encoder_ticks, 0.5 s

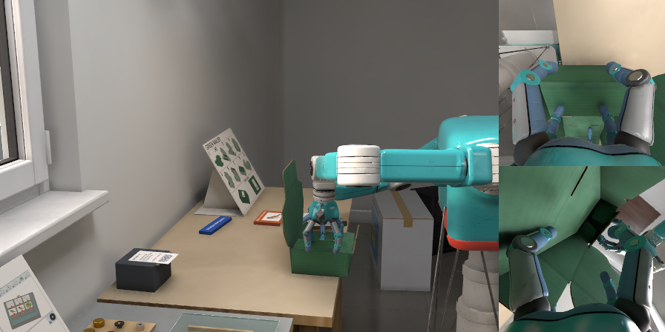R joints 41 41 -43 81 128 -57 -74, 484 -94 812, -3 96 -28, 16 28 95, 95, tips 0 -54 123, 55 0 123, 0 54 123, -57 0 123. L joints 89 45 -86 102 92 -76 -60, 445 129 840, 0 0 -100, 71 70 0, 90, tips 0 52 123, 52 0 123, 0 -52 123, -50 0 123. Torso joints 368. Base. Camera 280 1746 1410, 22 -95 -21, -98 -22 -1
2510,2512,1554,2964,3505,1403,1203,95,0,-54,123,55,0,123,0,54,123,-57,0,123,3063,2561,1072,3211,3091,1179,1360,90,0,52,123,52,0,123,0,-52,123,-50,0,123,368,0,0,2048

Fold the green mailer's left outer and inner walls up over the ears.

2506,2507,1554,2952,3502,1397,1186,119,0,-78,117,54,0,123,0,55,123,-45,0,124,3058,2531,1066,3190,3084,1180,1365,78,0,47,123,45,0,123,0,-44,123,-43,0,123,367,0,0,2048
